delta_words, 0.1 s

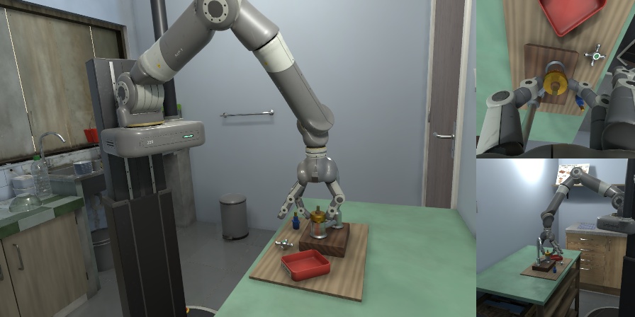R 216 353 842, 0 100 0, -94 0 34, 40, tips 0 -33 176, 30 106 171, 0 30 178, -30 103 172. Base. Camera 473, -1 20 98, 100 8 0

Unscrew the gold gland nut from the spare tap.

R left 1 up 1 ccw 25 close 15t500512497i500497501m500483495r500492503 B500500500
